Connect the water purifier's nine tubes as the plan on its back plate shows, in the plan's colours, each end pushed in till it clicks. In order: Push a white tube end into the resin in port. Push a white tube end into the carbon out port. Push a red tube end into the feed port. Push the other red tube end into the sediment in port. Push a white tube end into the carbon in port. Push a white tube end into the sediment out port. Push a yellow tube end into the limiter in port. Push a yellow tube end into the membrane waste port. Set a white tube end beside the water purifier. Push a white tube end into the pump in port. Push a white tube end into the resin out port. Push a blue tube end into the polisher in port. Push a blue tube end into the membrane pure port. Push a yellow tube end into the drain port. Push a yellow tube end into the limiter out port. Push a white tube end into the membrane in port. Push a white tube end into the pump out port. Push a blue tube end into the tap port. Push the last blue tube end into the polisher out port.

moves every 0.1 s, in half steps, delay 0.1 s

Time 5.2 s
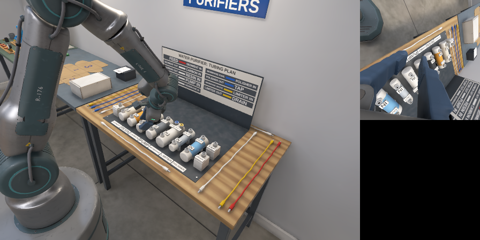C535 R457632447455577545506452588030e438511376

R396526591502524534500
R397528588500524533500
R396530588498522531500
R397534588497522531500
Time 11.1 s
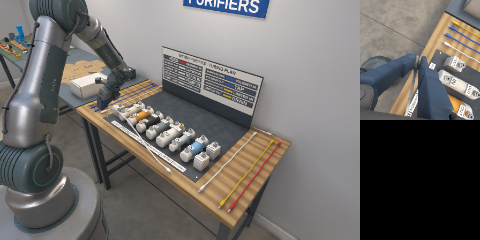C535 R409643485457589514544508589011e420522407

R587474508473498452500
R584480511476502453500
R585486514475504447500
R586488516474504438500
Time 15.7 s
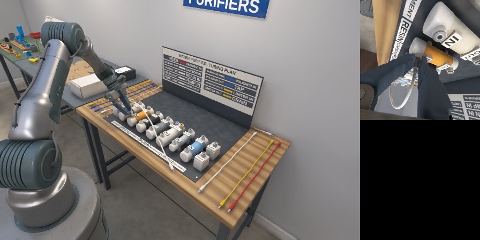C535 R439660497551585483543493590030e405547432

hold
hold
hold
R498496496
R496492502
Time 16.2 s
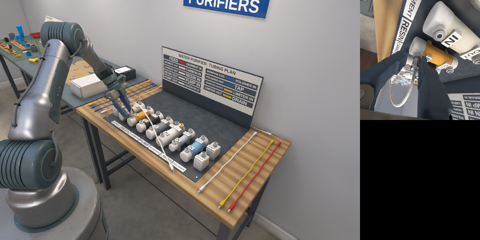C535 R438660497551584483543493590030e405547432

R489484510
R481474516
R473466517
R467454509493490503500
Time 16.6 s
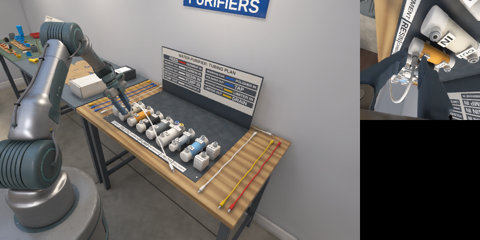C535 R436657499551584483543493590030e403547432

R464442493479476507500
R469438470466462513500
R486444446453448518500
R503454428446440523500
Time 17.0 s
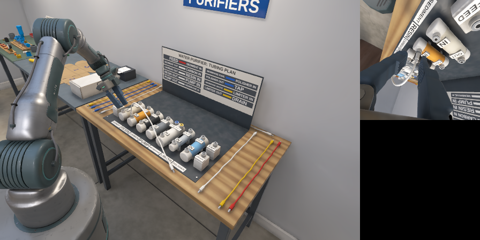C535 R429646497549584478524511597030e401541428

R516464423446440524500
R528474422449444526500
R536482423451444527500
R545486422452444527500
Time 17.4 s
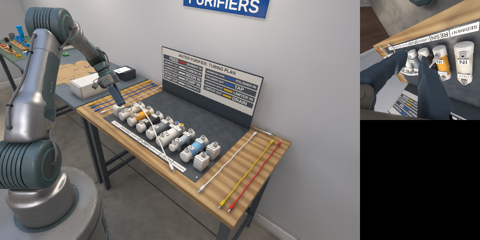C535 R433639482546582468478546586030e404534421

R551490424456446528500
R557494424457448529500
R566498425458448531500
R568502425459448532500
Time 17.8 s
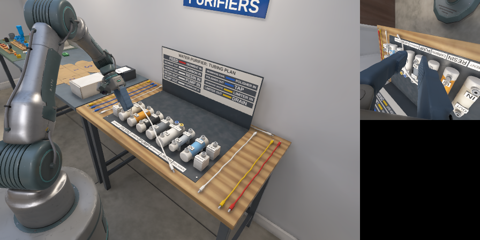C535 R444638467544580460439559552030e411528416

R570504426461448533500
R571508424465448533500
R571510422465448535500
R572514421465448534500
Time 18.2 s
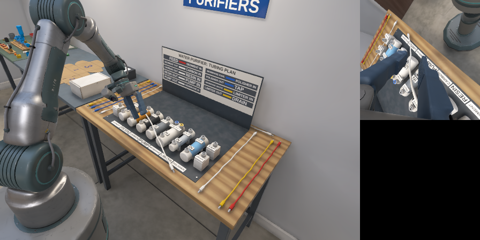C535 R459640452541579455414550509030e419525410

R572518419466448534500
R572524419467448535500
R571528419470448536500
R572538421472450535500
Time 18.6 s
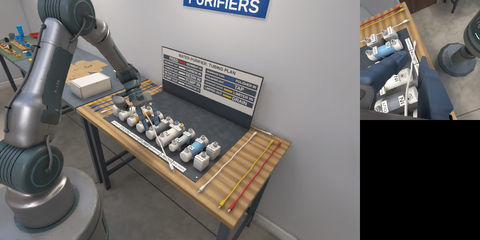C535 R476646433538578451410520462030e428524406

R572546422473452534500
R565558429477456530500
R552564441484466524500
R535566456490478515500
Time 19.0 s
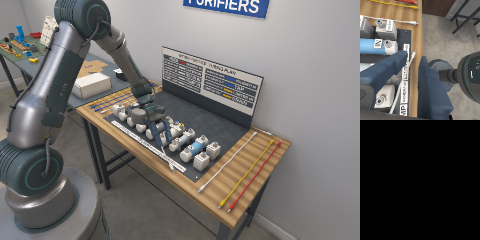C535 R489656420536578449423495437030e439528406

R520562471495488507500
R510550481497494503500
R504534491
R501518496
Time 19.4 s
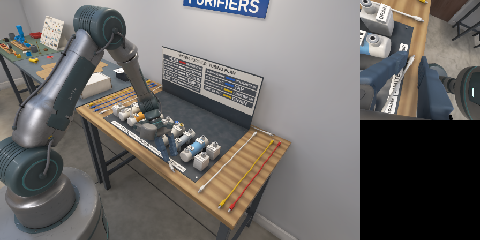C535 R493668415536578449429487431030e445534410

R499508496
hold
hold
hold
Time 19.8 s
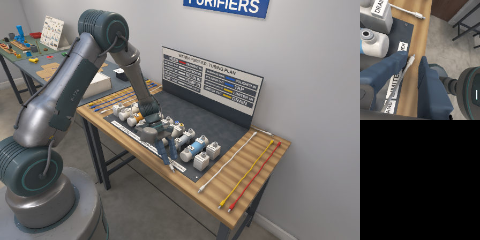C535 R493670415536578449429488431030e446535410

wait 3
R501500498
R504504499502500501497
R508512498503500503500
R512520497503498503500
R512526497503498503500
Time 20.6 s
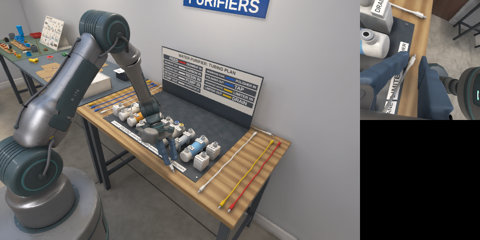C535 R494672415535579450429487431027e448536411

R508526498
R501524498
R499522498
R499514498
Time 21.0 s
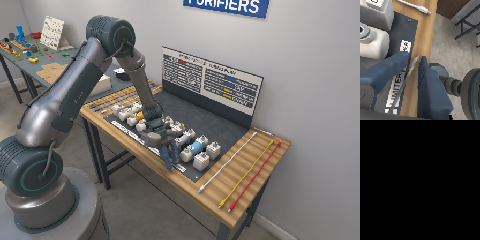C535 R495677415534580451429487430027e450540413

R499510498501500502474
hold
hold
R496508495
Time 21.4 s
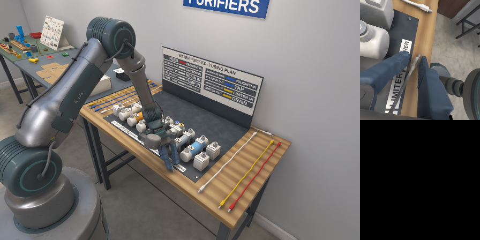C535 R496678415534580451429488430013e450540413

hold
hold
hold
hold
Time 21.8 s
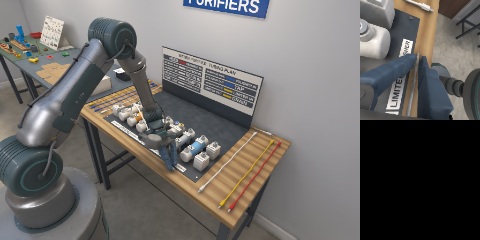C535 R496678415534580451430488430011e450540413

hold
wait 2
R496500493
R496488495
R497472497500502500500
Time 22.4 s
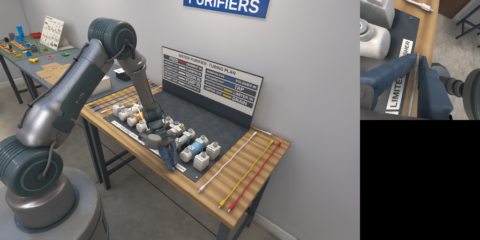C535 R496678415534580451430487430011e450540413

R497446503500502500500
R493426511499504503500
R484404528501508510500
R474396546501512518500
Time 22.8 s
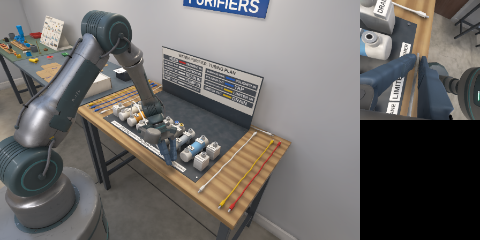C535 R494664418531581450428486432011e445531407

R465400570504512526500
R464416589508510533500
R465432608513504540500
R469444616516500543500
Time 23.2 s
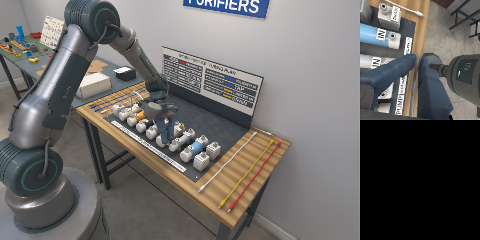C535 R487646435509588454428473435011e442527404

R469454622522496545500
R470458624527492548500
R470464624531486549500
R472470623535482547500
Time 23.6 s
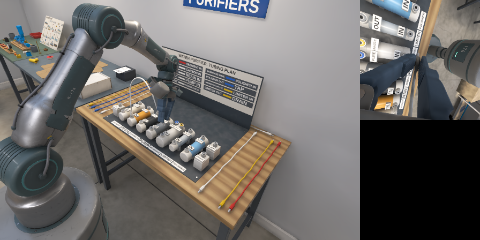C535 R482638457485593466441464428011e446534410

R474480625539478546500
R475490626541476544500
R476504622546474541500
R477520614547474537500
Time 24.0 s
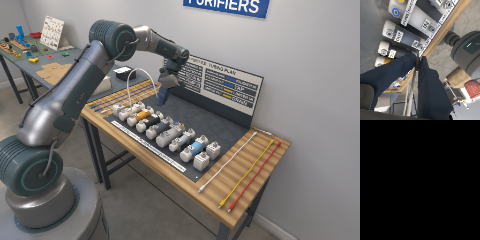C535 R476635483461591485465470411011e452548418

R483536593542476531500
R488550568534482524500
R491554540523490514500
R494552517513496506500
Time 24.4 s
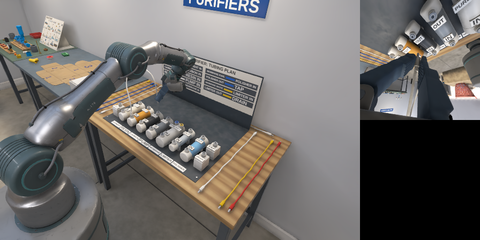C535 R473644502444583501485491402011e458565425

R496538503
R498526498
R499514496
hold
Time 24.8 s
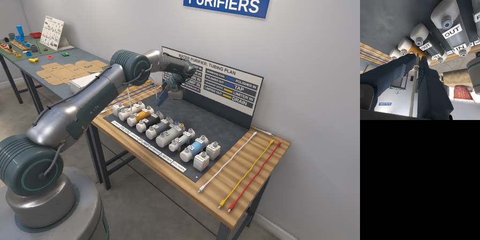C535 R473650503443582503485493401011e458568425

hold
hold
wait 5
R500502498
R500506500
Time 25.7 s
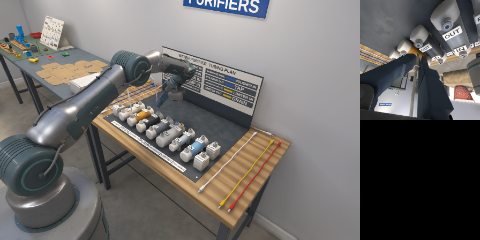C535 R473650503443582503485493401011e458568426

R502512500498500500500
R502516500
R502520500
R500520498
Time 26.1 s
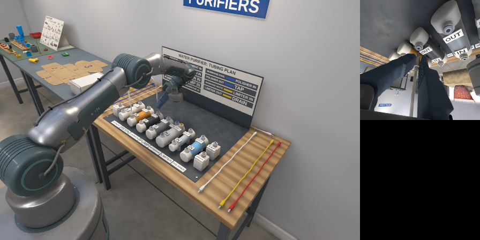C535 R473654503443582502486492401011e459572427

R500520498
R497520496
R500522498
R500526498
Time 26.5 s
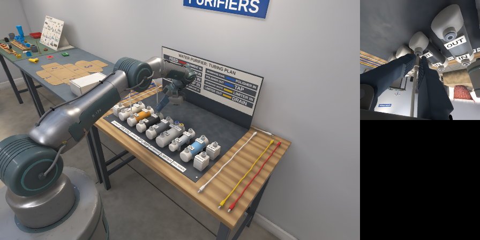C535 R473658503443582502486492401011e460575427

R500530498
R498536500
R498532500
R498528500
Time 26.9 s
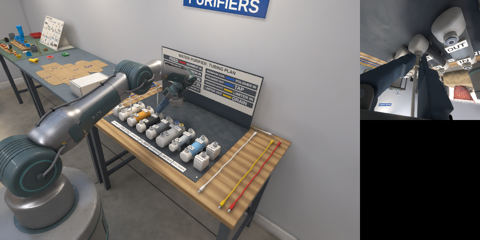C535 R474660503442581502486493401011e460578428

R498518498
R498504498
R498498498
R498492498
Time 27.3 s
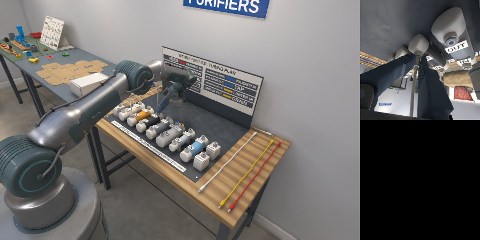C535 R474660503443582502486493401011e460576427

hold
R498492498
hold
hold
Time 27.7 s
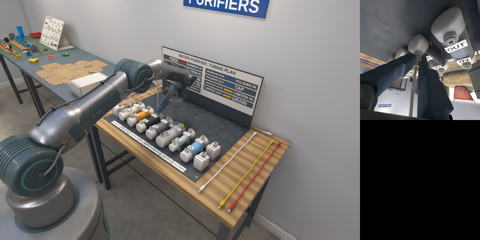C535 R474660503443582502485492401012e460575427

R498492498500500500518
hold
hold
hold
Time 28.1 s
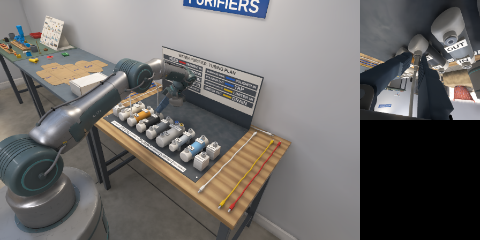C535 R474660503443582501486492401030e460575427

hold
R500492498
R503488495
R511480490
R520472487
R532464483
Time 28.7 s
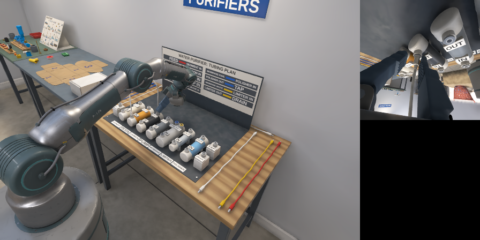C535 R476657502443582502485492401030e461574426

R538450485502500498500
R539432487504498497500
R531408492505498495500
R522390495509498493500
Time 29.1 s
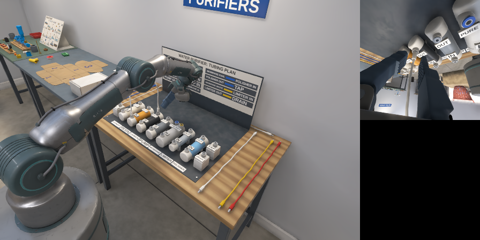C535 R483646500444583503486494401030e463570423

R510372497511500490500
R502360498513500488500
R496356501516500488500
R492356501518500487500
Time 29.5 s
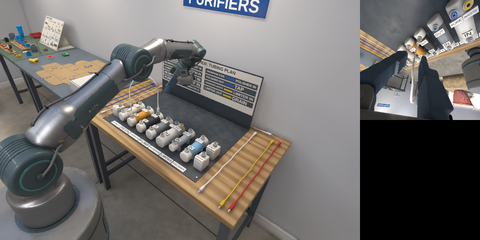C535 R485620501451587510486503401030e459553417

R488364502518500487500
R488374502519500489500
R488402502517500491500
R492438499511500494500
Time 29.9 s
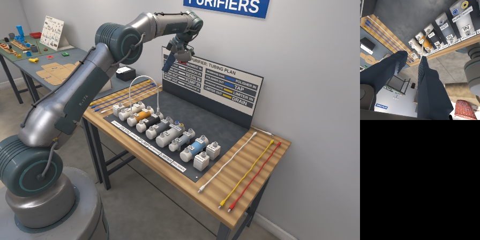C535 R483593502458588521487517402030e453540411

R495468497506500497500
hold
R499494496
hold
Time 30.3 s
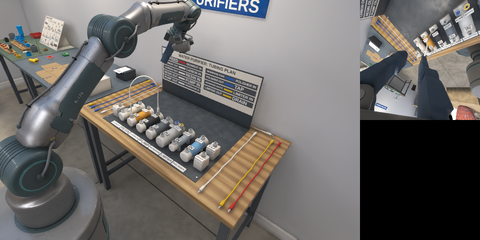C535 R483588502460588525487521403030e452538409

hold
hold
hold
R497498494
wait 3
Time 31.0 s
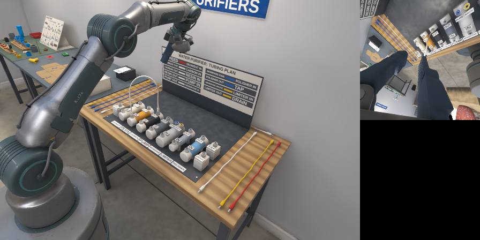C535 R482588502460588525487521403030e451537409

B501500500
B508504500
B521510500
B535516500
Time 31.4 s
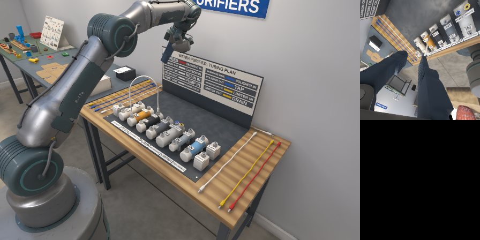C535 R484587504460588525487522403030e454537413

B546520501
B552523501
B551523500
B545521500
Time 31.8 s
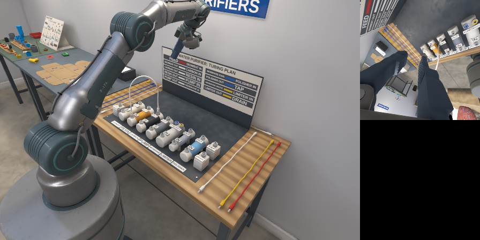C535 R498588526460588524487521403030e466538431

B534516500
B520509500
hold
hold
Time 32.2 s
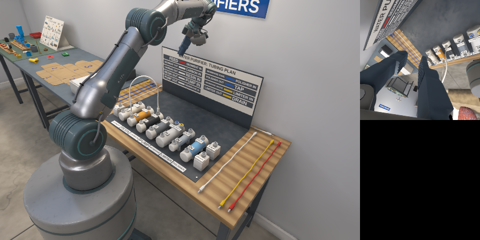C535 R502588532460588524487521403030e471536439

hold
hold
hold
hold
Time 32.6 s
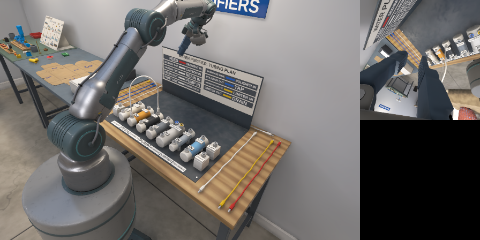C535 R502588532460588524487521403030e471537439

hold
hold
R501500494
R505506483494504501500
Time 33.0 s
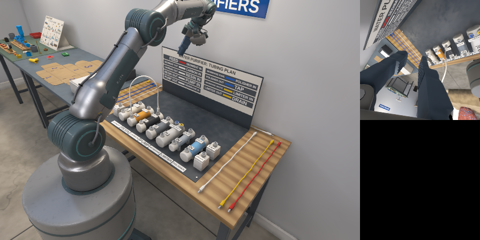C535 R502588531460588524487521403030e471537439

R510512466488510502500
R522524435477520506500
R533534405467528509500
R542546383459536510500
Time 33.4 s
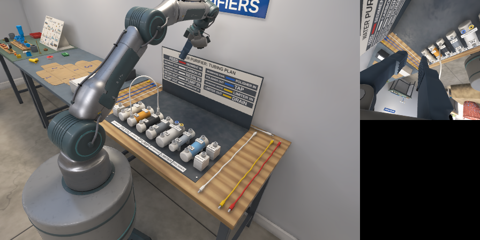C535 R506593520459590516474506404030e473535435

R542548376457538508500
R540548375456538506500
R540546377457536506500
R542546378456536504500
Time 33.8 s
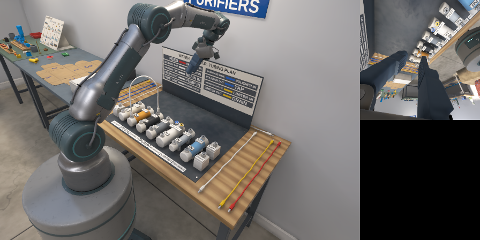C535 R516605492456590499447473419030e476532428

R542546378456536502500
R541546376455536502500
R541544376456536501500
R542544376457536500500
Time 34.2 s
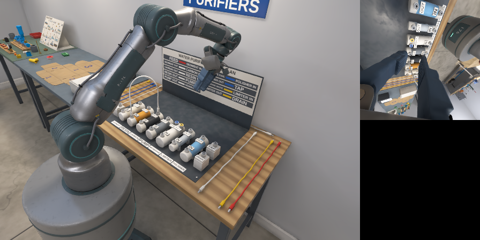C535 R524613471452587486432453444030e483532422

R541542376454534498500
R539542375455532497500
R539544377456532497500
R537542375455532497500
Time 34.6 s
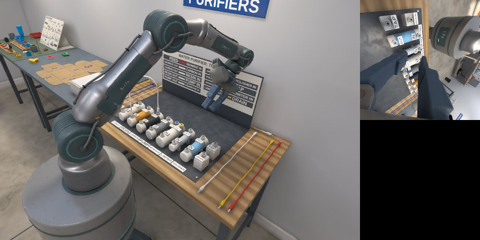C535 R532623446448581473422442479030e490536417

R537542374453530496500
R537544375454528494500
R535544377455528493500
R536546378455528493500
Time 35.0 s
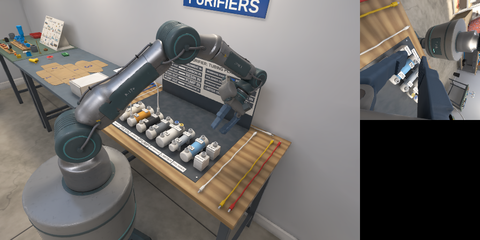C535 R540632420442571460419443515030e500543410

R537548378454526491500
R537554380455524489500
R536558382455522488500
R533566384457520488500
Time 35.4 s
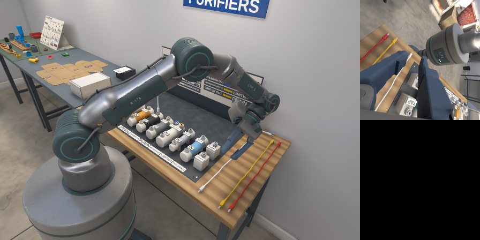C535 R548643395438561451422457546030e510554403

R530570390460516489500
R521574406468512489500
R512574424475510489500
R502568449483506493500
